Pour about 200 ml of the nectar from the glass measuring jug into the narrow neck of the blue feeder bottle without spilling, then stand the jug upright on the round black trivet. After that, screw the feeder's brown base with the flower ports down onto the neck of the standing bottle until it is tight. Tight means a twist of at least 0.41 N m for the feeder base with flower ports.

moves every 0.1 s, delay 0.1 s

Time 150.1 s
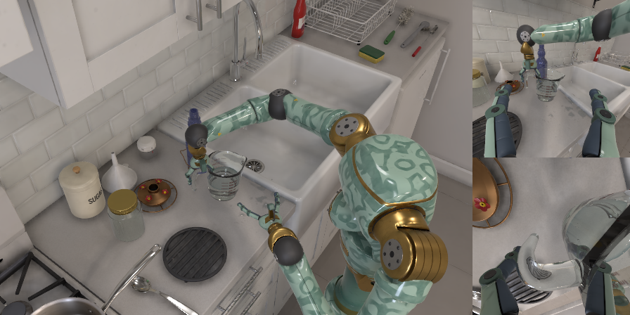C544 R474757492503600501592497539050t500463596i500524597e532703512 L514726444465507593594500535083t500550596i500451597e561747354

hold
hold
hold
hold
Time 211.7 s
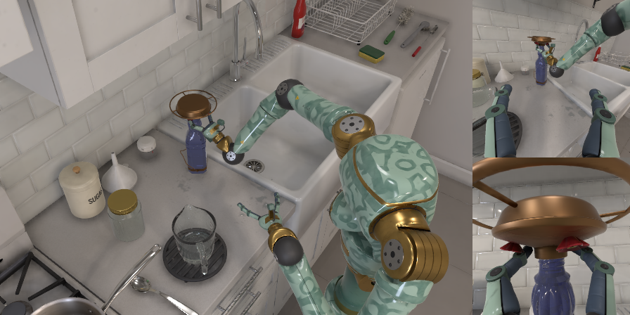C544 R468723528431448550559500581041t500474596i500526596e539699518 L514726444465507593594500535083t500550596i500451597e561747354

hold
hold
R504502497t500498500i500502500
R507506495t500486500i500514500
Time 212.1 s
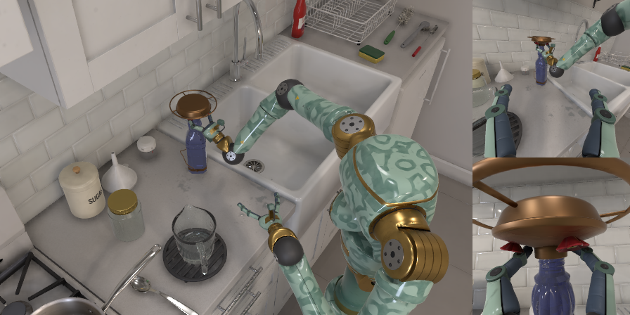C544 R469724528431447550559500581042t500473596i500526596e539699518 L514726444465507593594500535083t500550596i500451597e561747354

R512510491t500478500i500523500
R518513487t500482500
R524516484500499500500t500490499
R527517483499498498500
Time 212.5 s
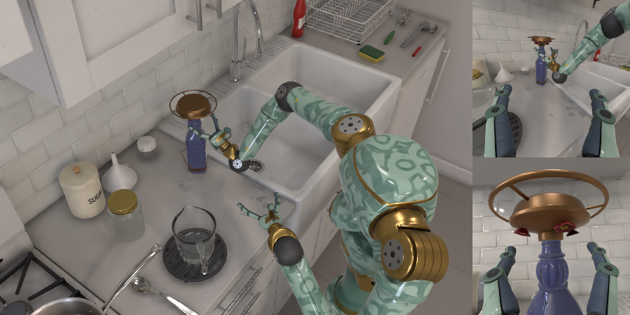C544 R474729524431448550559500581083t500452596i500547597e539700517 L514726444465507593594500535083t500550596i500451597e561747354

R526515486496495493500t500499500i500501500
R525512491494492489500
R521508495493490487500
R517505498493490487500
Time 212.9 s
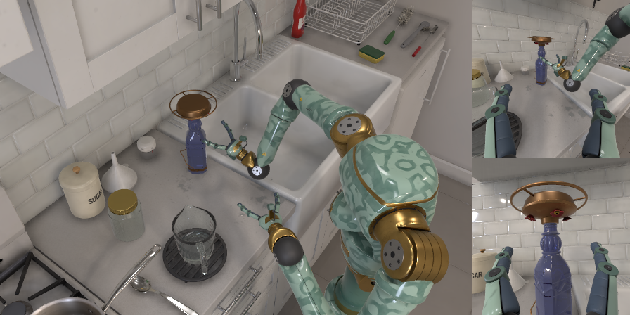C544 R486736519419463545549499587083t500451596i500549597e547699521 L514726444465507593594500535083t500550596i500451597e561747354

R513504501493490487500
R510504502494490486500
R506503504495490486500
R503502505496490486500
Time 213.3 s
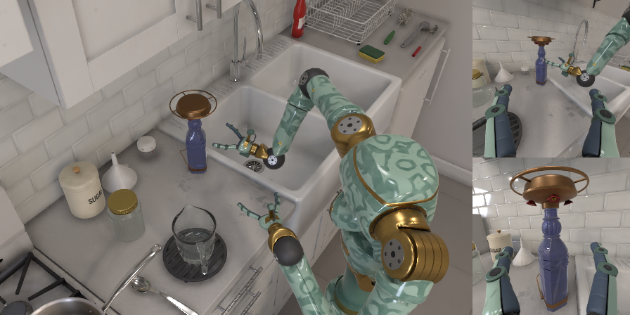C544 R490738519409483536537498593083t500451596i500549597e556694525 L514726444465507593594500535083t500550596i500451597e560747354

R501502507496490486500
R499502508497490486500
R498502508498490485500
R497502508497490485500
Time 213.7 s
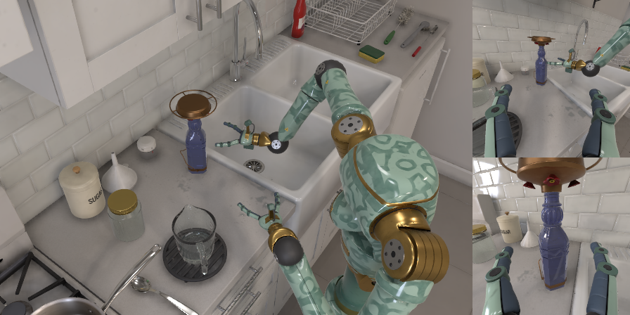C544 R489740523403505522522497597083t500451596i500549597e566689527 L514726444465507593594500535083t500550596i500451597e560747354

R497503508497490486500
R498503508497490486500
R498502508498491487500
R499502506498493489500
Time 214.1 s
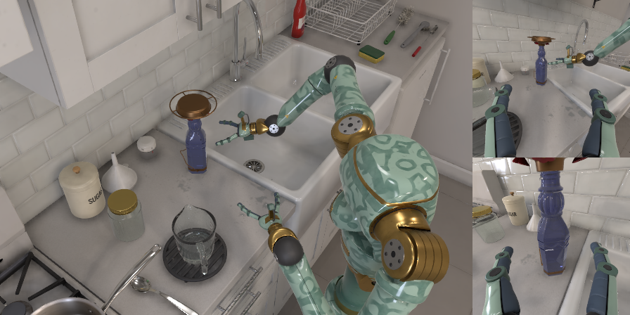C544 R487742527404529505505498600083t500451596i500549597e573685527 L514726444465507593594500535083t500550596i500451597e560747354

R499501504498494492500
R500500503499496494500
hold
R501499499
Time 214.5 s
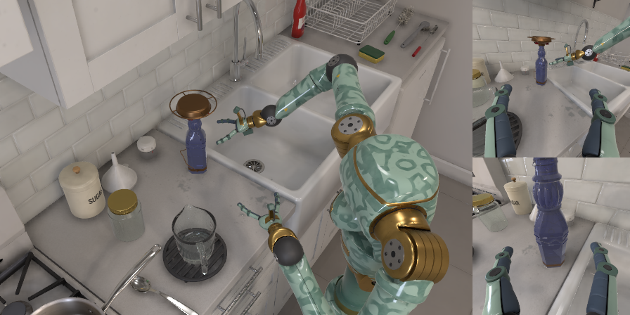C544 R487743529407538499499500600083t500451596i500549597e574684527 L514726444465507593594500535083t500550596i500451597e560747354

hold
hold
R495502499t500504500i500496500
R488505499t500506502i500492503
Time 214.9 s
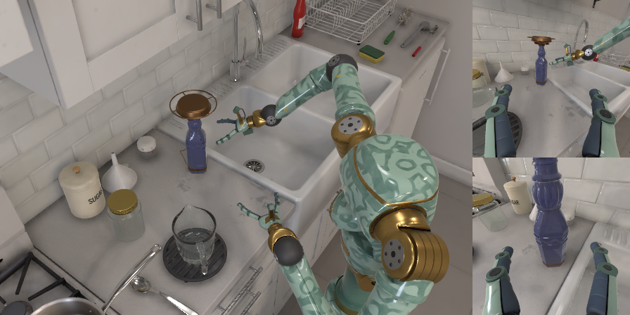C544 R486743529407538499499500600083t500451596i500549597e573684527 L514726444465507593594500535083t500550596i500451597e560747354

R481508498t500517504i500475504
R477509498t500504501i500494501
R477509499t500512501i500481501
R480509499t500496499i500504499
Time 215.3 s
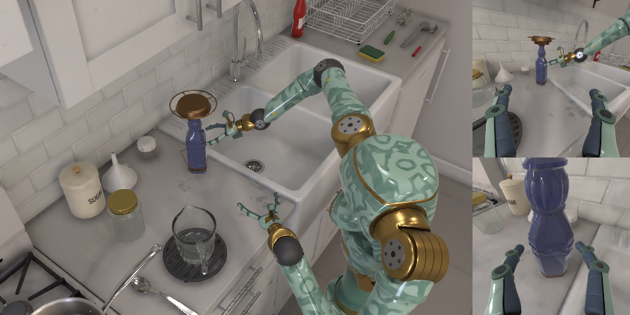C544 R476748528407537499499500600059t500463599i500533600e563689526 L514726444465507593594500535083t500550596i500451597e560747354

R483508498t500492498i500512497
R486506498t500490497i500515496
R490504499
R494502499t500498499i500504499
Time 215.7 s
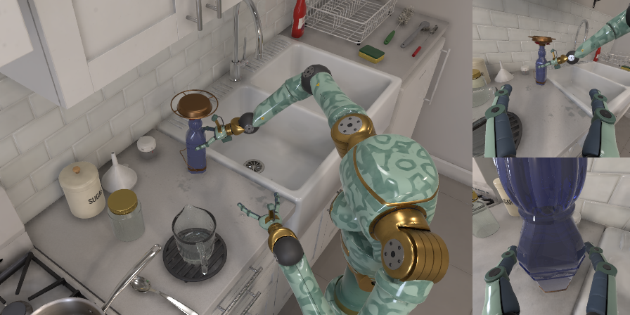C544 R469751528407537499499500600077t500455597i500544597e557692525 L514726444465507593593500535083t500550596i500451597e561747354

R498500499
R500499499i500499500
hold
hold
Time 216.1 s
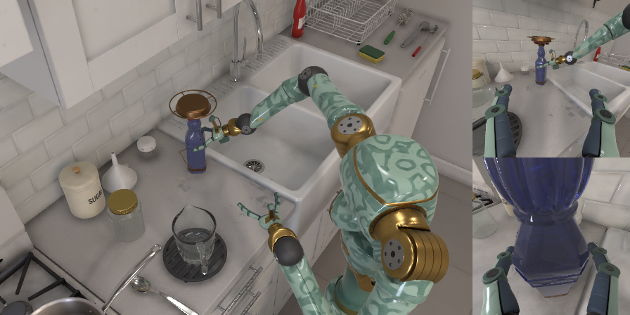C544 R468751528407537499499500600080t500454596i500545597e555693525 L514726444465507593594500535083t500550596i500451597e561747354

hold
hold
hold
hold
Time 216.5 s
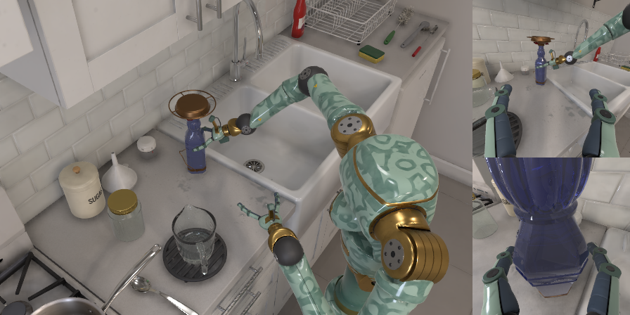C544 R468751528407537499499500600080t500454596i500545597e555693525 L514726444465507593594500535083t500550596i500451597e561747354

Rt500505500i500495500
hold
Rt500504500i500495500
Rt500503500i500495500
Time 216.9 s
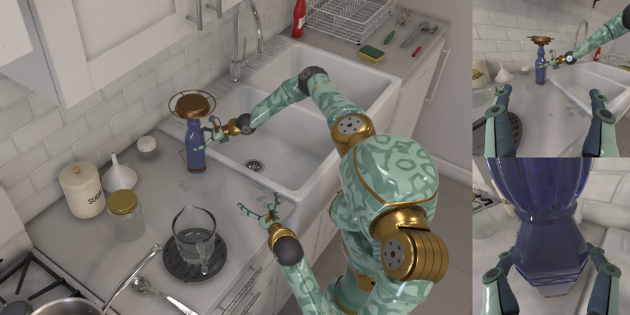C544 R468751528407537499499500600070t500459596i500540597e555693525 L514726444465507593594500535083t500550596i500451597e561747354

Ri500495500
Rt500502500i500495500
Rt500503500i500495500
Rt500503500i500495500
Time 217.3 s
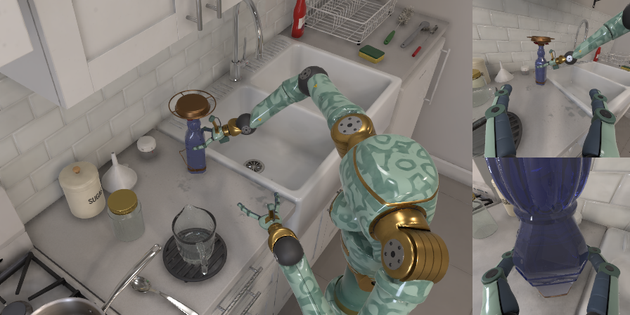C544 R468751528407537499499500600061t500462597i500535597e555693525 L514726444465507593594500535083t500550596i500451597e561747354

Rt500503500i500495500
Rt500503500i500499500
Rt500511500i500481498
Rt500526496i500462488
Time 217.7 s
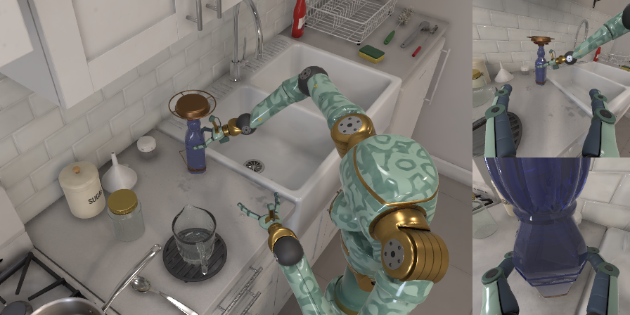C544 R468751528407537499499500600058t500464596i500534597e555693525 L514726444465507593594500535083t500550596i500451597e561747354

Rt500538489i500450473
hold
Rt500539486i500451471
hold
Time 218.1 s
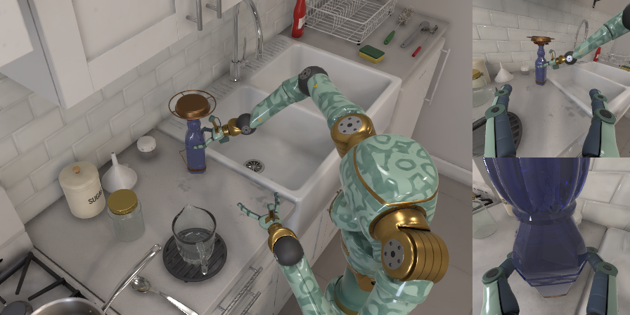C544 R468751528407537499499500600054t500466596i500531596e555693525 L514726444465507593594500535083t500550596i500451597e561747354

hold
hold
hold
hold
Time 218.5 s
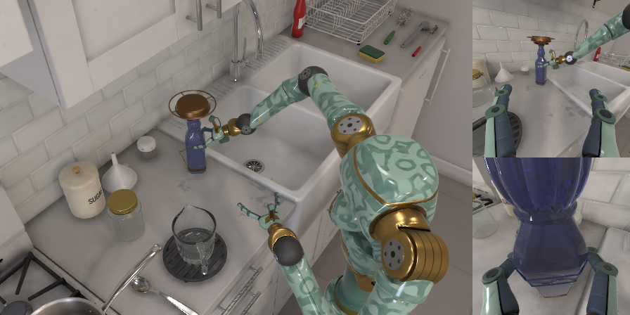C544 R468751528407537499499500600054t500466596i500531596e555693525 L514726444465507593594500535083t500550596i500451597e561747354

hold
hold
R502496499
R502494498500499500500
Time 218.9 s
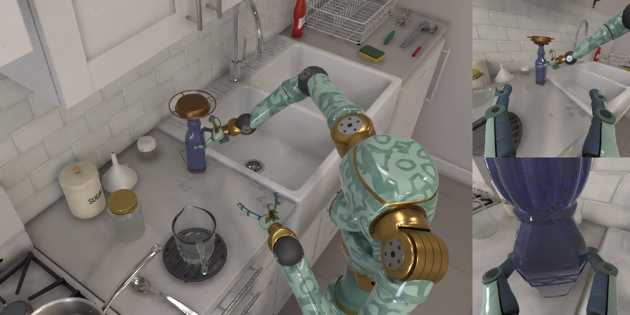C544 R468751528407538499499500600054t500466596i500531596e555693525 L514726444465507593594500535083t500550596i500451597e561747354

R505491492500498500500
R509488485500498500500
R512490479500497500500
R515492475500495501500
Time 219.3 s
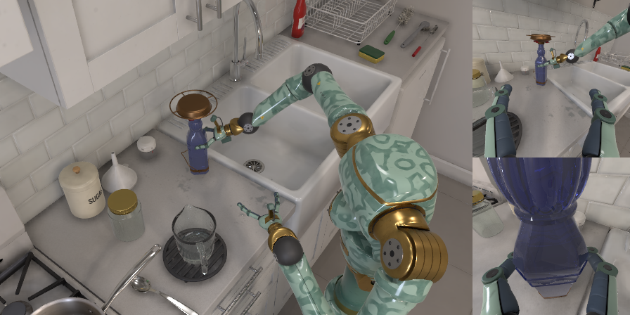C544 R470749524408538497496500600054t500466596i500531596e558691525 L514726444465507593594500535083t500550596i500451597e561747354

R516494473500495501500
R516496472500494500500
R517497471500494500500
R517498471500494500500
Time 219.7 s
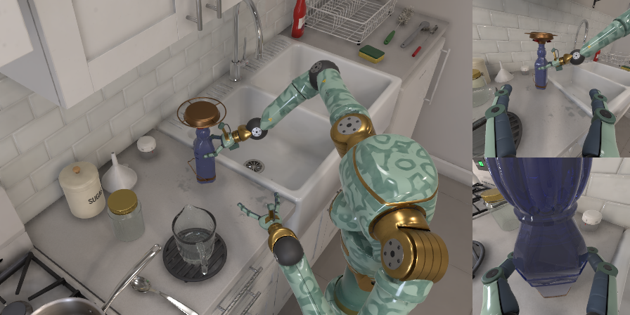C544 R477747513408538489488500599054t500466596i500531596e562689526 L514726444465507593594500535083t500550596i500451597e561747354

R517498471500494500500
R516498471500494500500
R516498472500494500500
R517497472500494501500
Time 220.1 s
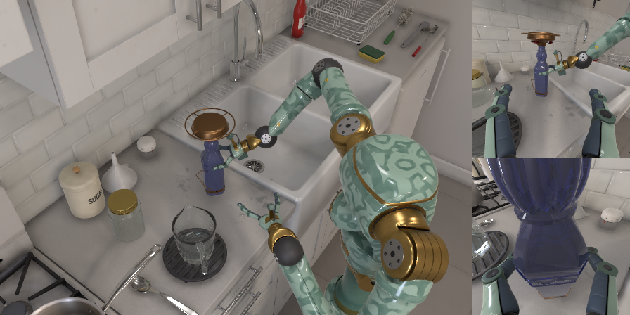C544 R483748500410538481479500598054t500466596i500531596e564687526 L514726444465507593594500535083t500550596i500451597e561747354

R517497472500494501500
R517498472500494500500
R516499473500495500500
R514500476500496500500
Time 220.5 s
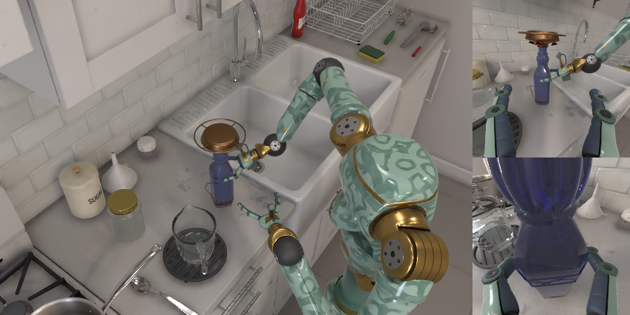C544 R490748488412538473471500596054t500466596i500531596e565687526 L514726444465507593594500535083t500550596i500451597e561747354

R512503480
R510504484
R506504490
R503504495
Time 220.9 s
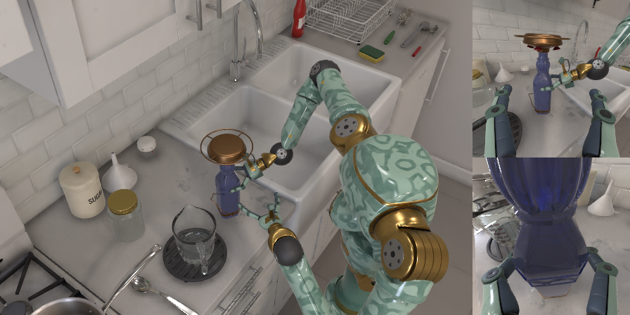C544 R495750480412538470468500595054t500466596i500531596e562689526 L514726444465507593594500535083t500550596i500451597e561747354

R502502498
R502501499
hold
hold
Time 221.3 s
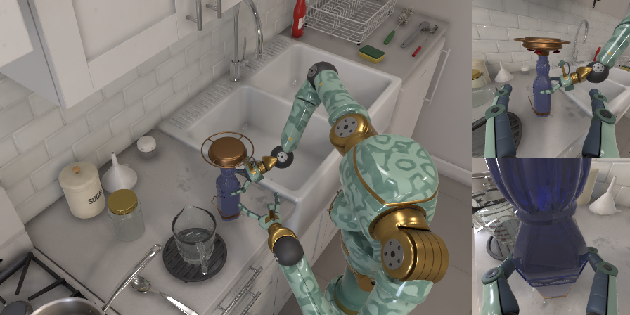C544 R495751480412538470468500595054t500466596i500531596e561690526 L514726444465507593594500535083t500550596i500451597e561747354

hold
R500500500t500530493i500458483
Rt500511500i500484499
Rt500499500i500501500
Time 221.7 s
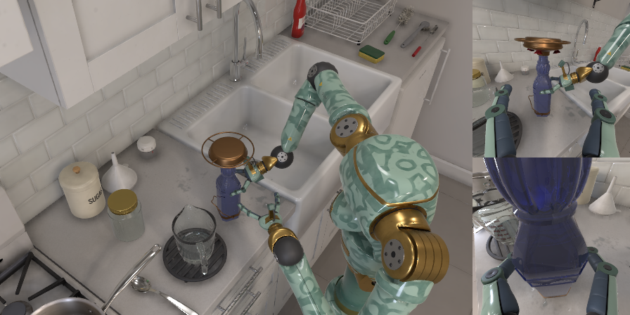C544 R495751480412538470468500595055t500466596i500531596e561690526 L514726444465507593594500535083t500550596i500451597e560747354

R501499499t500497500i500503500
Rt500496500i500505500
Rt500487500i500515500
Rt500489500i500513500
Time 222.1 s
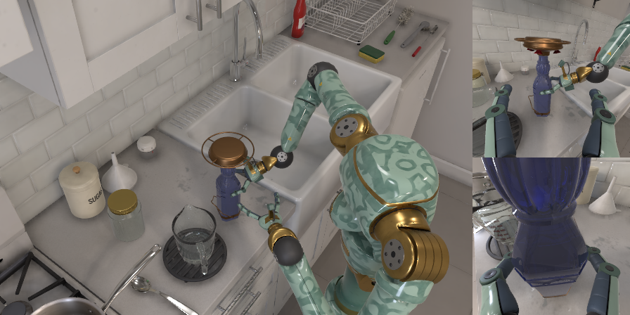C544 R495751480412538470468500595070t500458596i500539597e561690526 L514726444465507593594500535083t500550596i500451597e560747354

Rt500494500
Ri500502500
hold
hold
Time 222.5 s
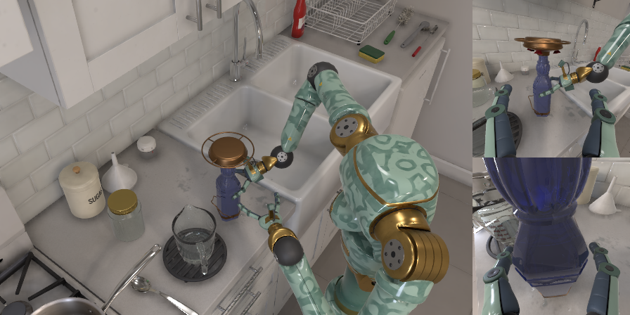C544 R495751480412538470468500595083t500452596i500548597e561690526 L514726444465507593594500535083t500550596i500451597e560747354

hold
R508498501500500499500
R515495504501500498500
R523492508502499497500e524488503
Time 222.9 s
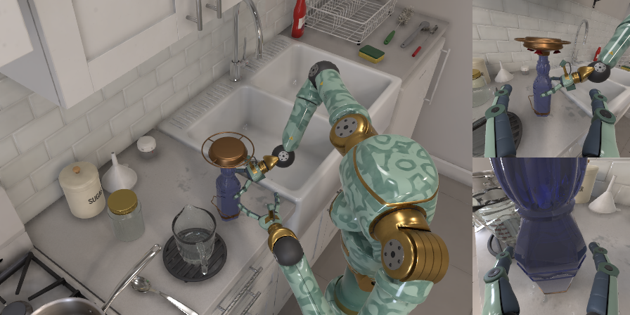C544 R497751480413539470468500595083t500452596i500548597e562689526 L514726444465507593594500535083t500550596i500451597e560747354

R529490511502498494500
R528486514504495490500
R523484516506493487500
R517484516507492486500
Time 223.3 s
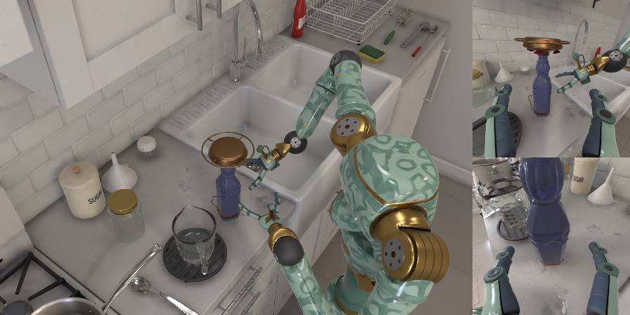C544 R508746486420550468463499593083t500452596i500547597e575681526 L514726444465507593594500535083t500550596i500451597e560747354

R512484515507492486500
R510482514507491486500
R508480514507491486500 L500500500499500500500
R506477515508491486500 L497504505497500499500
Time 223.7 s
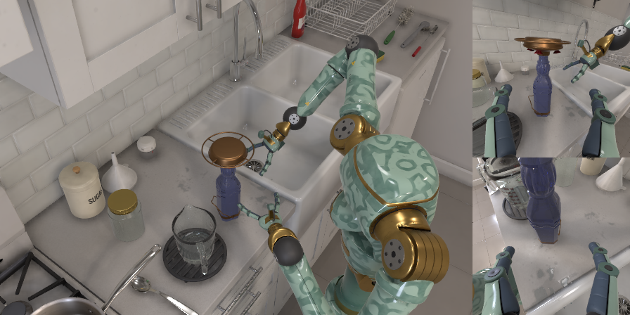C544 R513739493437570465451499587083t500452596i500547597e583667522 L514726444465507593594500535083t500550596i500451597e560747354

R504474516508491487500 L493509512495501498500
R502473516508491488500 L487516520491501497500
R501472515509490488500 L483521526489501496500
R500471512510490488500 L481522528488502496500
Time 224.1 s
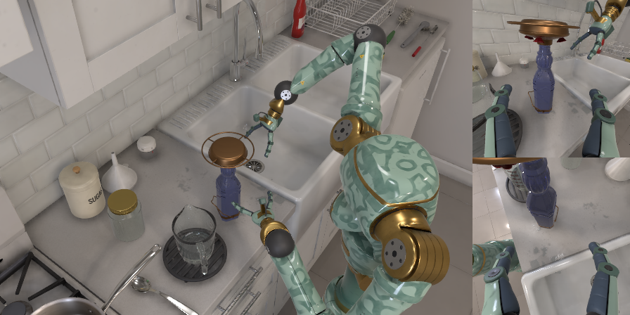C544 R515728500457584468439499579083t500452596i500547597e585657518 L509732451466518592594500534083t500550596i500451597e556747359

R498469509510489489500e492485493 L482521527488502496500
R496468505509488490500e490487494 L484519525491501497500
R494468501509488492500e488489495 L487517525494500498500
R493469497509487493500 L490514523496500499500
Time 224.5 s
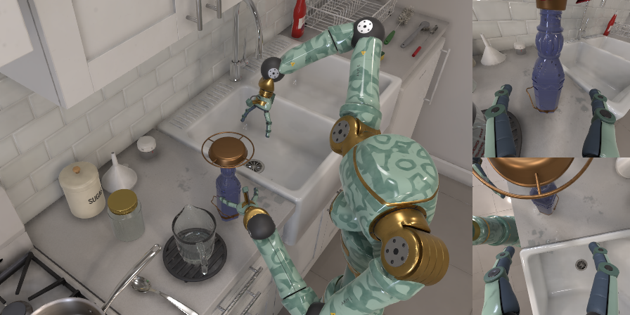C544 R513715504477594476426499568083t500452596i500547597e582650515 L501742463470534589595500532083t500550596i500451597e547744371

R491471494509486493500 L492512521497500499500
R490476490508485494500 L493511519
R489481486508485495500 L494510518
R488487482507484496500 L496509516
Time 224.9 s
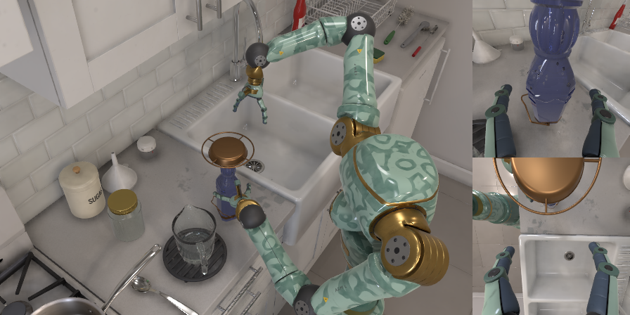C544 R508703501492599486412499547083t500452596i500547597e573646513 L497749474470538588595500532083t500550596i500451597e543741383

R486492478506483497500 L497507514
R486496476506483498500e473494493 L498504510
R486498475506484499500e473493490 L499503506
R486501474505483499500e472497492 L500501503
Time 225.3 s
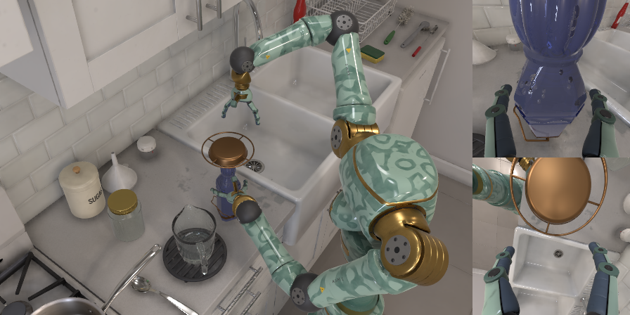C544 R502701493498600493404500526083t500452596i500547597e564644511 L495751479470537588595500532083t500550596i500451597e542740387

R487505475504483499500e472505497
R490509479503485499500e476506498
R493511482502487500500
R495510486501490500500 L502499499
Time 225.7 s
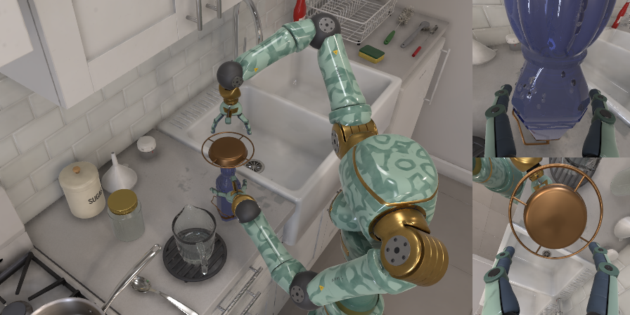C544 R496705482500600499400500500083t500452596i500547597e551645508 L495751479470538588595500532083t500550596i500451597e542739388

R497508490501493500500
R499504494
R501501497
hold
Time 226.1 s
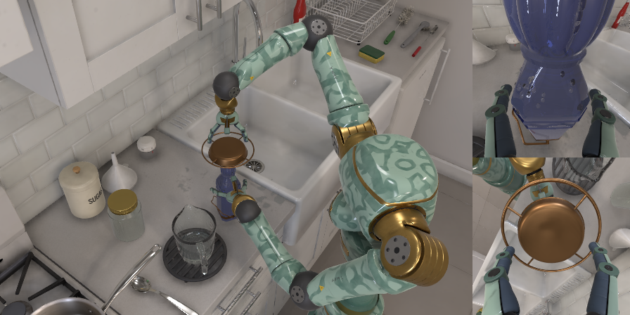C544 R494707479500600500400500494083t500452596i500547597e548645507 L495751479470537588595500532083t500550596i500451597e542739388

hold
hold
Rt500496498i500504498
Rt500487494i500513494
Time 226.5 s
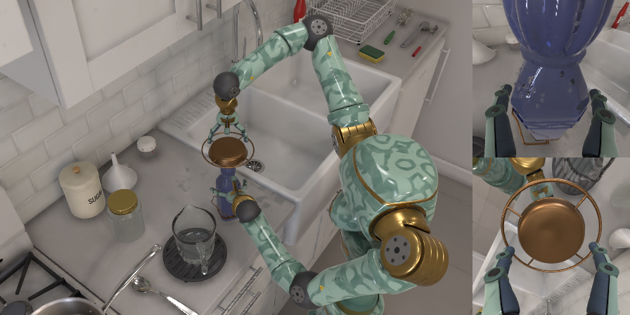C544 R494707479500600500400500494083t500451596i500548597e548645507 L495751479470537588595500532083t500550596i500451597e542739388

Rt500479487i500521487
Rt500480485i500521485
Ri500514488
hold
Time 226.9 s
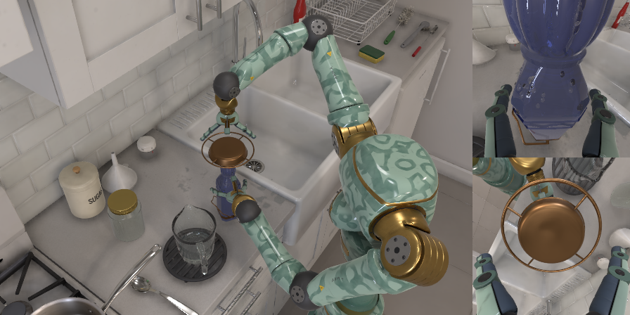C544 R494707480500600500400500494083t500430583i500569584e548645507 L495751479470537588595500532083t500550596i500451597e542739388

hold
hold
Rt500503503i500496504 Lt500496500i500505500
Rt500512510i500490508 Lt500495500
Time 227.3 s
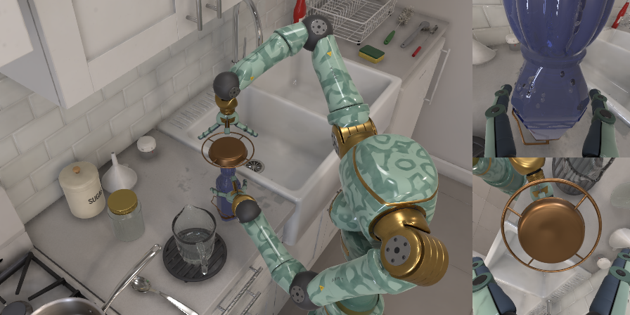C544 R494707480500600500400500494083t500427580i500571581e548645507 L495751479470537588595500532083t500549596i500451597e542739388

Ri500490507 Lt500495500i500505500
Ri500494504 Lt500496500i500504500
Ri500499500 Lt500496500i500504500
Ri500501498 Li500504500
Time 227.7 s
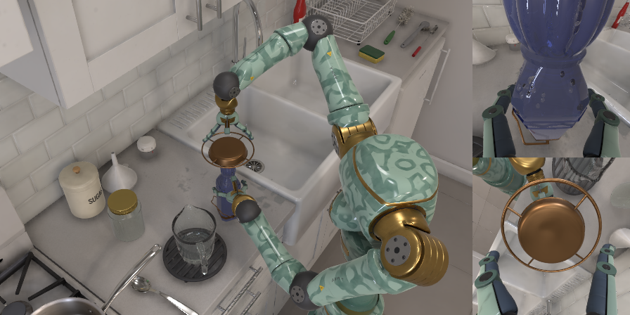C544 R494707480500600500400500494083t500439589i500559592e548645507 L495751479470537588595500532073t500542597i500459597e542739388

Rt500505503i500509493 Lt500497500i500504500
Rt500517508i500492504 Li500504500
Rt500499499i500502497 Lt500497500i500504500
Ri500499499 Lt500499500i500504500
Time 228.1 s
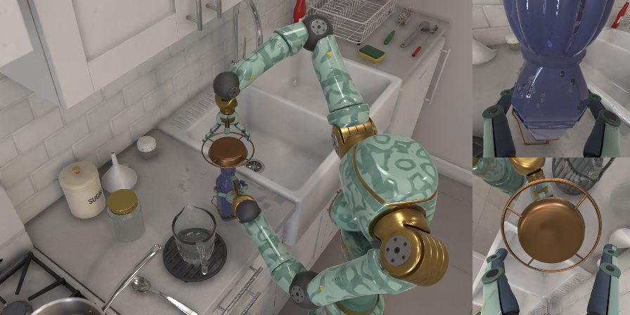C544 R494707480500600500400500494083t500449595i500558593e548645507 L495751479470537588595500532066t500539597i500463597e542739388

Rt500494497i500500499 Lt500503500i500504500
Rt500497498i500502498 Lt500497500i500508500
Ri500501499 Lt500482500i500527497
Lt500466494i500545484
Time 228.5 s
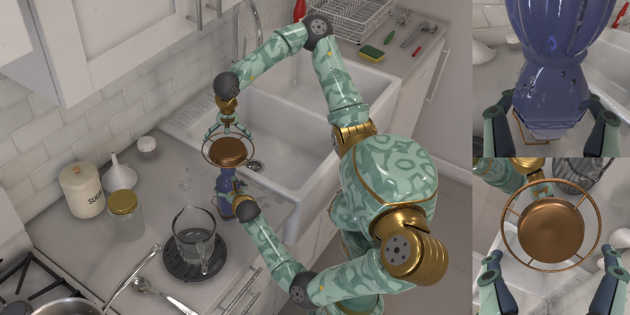C544 R494707480500600500400500494083t500441590i500559591e548645507 L495751479470537588595500533061t500537597i500465597e542739388

Lt500461487i500551472
Lt500463488i500551472
Lt500461485i500552468
hold
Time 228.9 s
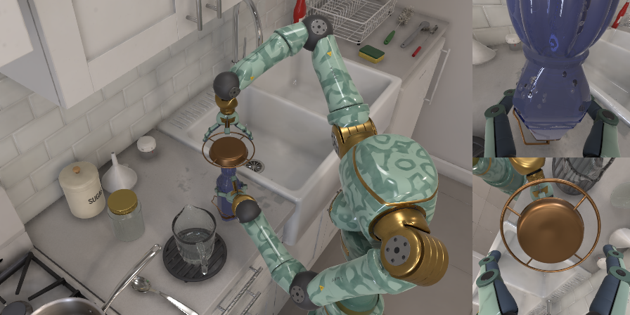C544 R494707480500600500400500494083t500440589i500560590e548645507 L495751479470538588595500532054t500532597i500467597e542739388

Lt500462485
hold
hold
hold
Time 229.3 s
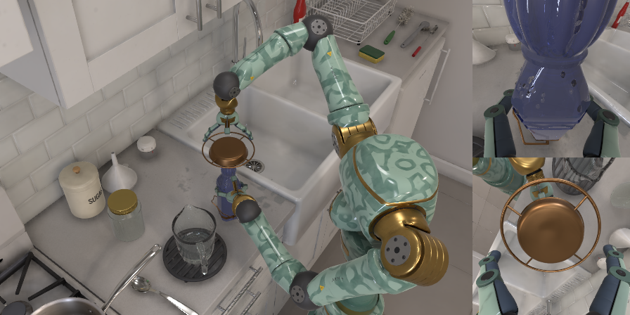C544 R494707480500600500400500494083t500440589i500560590e548645507 L495752479470537588595500532054t500532596i500467597e542739388

R502501499500507500500
R502503499500514500500
R502504499500516500500
R501504498500516501500
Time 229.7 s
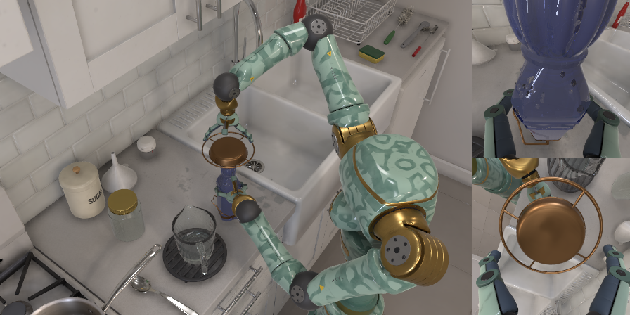C544 R495709480500600500400500507083t500440589i500560590e548644506 L495752479470537588595500532054t500532596i500467597e542739388

R502504498500516500500e497501499
R502504499500517500500e497505502
R502504499500517500500e497503501
R502504498500515500500
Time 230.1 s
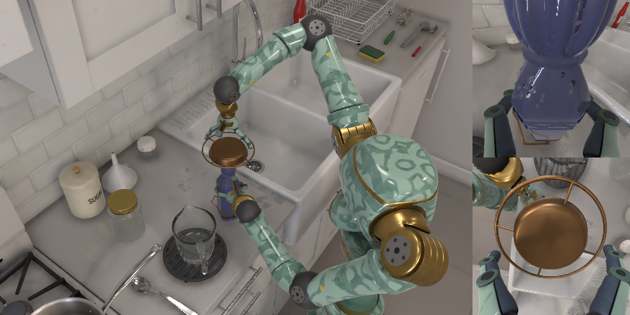C544 R495711479500600500407500535083t500440589i500560590e547644506 L495751479470538588595500532054t500532596i500467597e542739388

R502507498500509500500
R501511499
R501511500
R502509499
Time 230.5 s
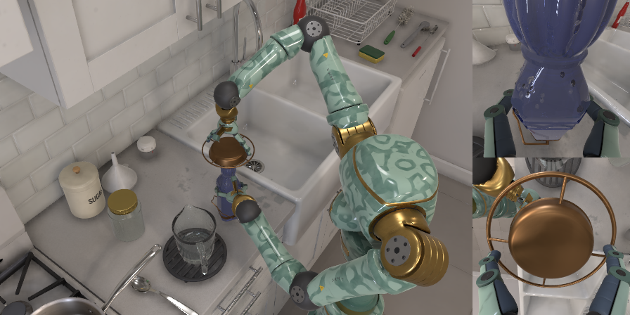C544 R495715479501600500410501543083t500440589i500560590e545645505 L495752479470537588595500532054t500532596i500467597e542739388

R502506499
R501504499
hold
hold
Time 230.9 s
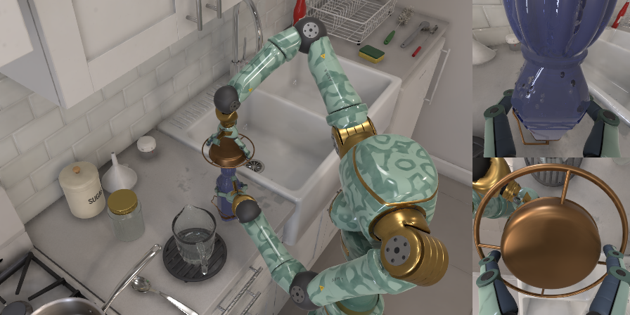C544 R495718479501600500410501543083t500440589i500560590e545646505 L495752479470537588595500532054t500532596i500467597e542739388

R502499499
hold
hold
hold
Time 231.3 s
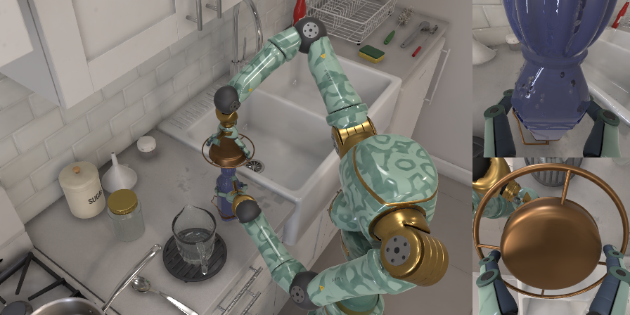C544 R495718479500600500410501543083t500440589i500560590e544646505 L495752479470537588595500532054t500532596i500467597e542739388

R501499499501521500500e498499498
R501499499501542500500
R502499499500549500500e499499499
R502499499500550501500e500505504
